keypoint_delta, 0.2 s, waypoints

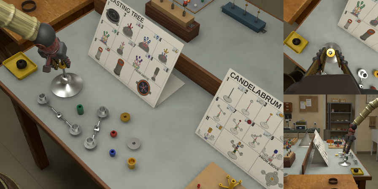R -306 1236 1132, 5 92 39, 99 0 -12, 34. Camera 1382, 1 78 62, 100 -1 0

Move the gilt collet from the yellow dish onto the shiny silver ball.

R500557498512499499487499503
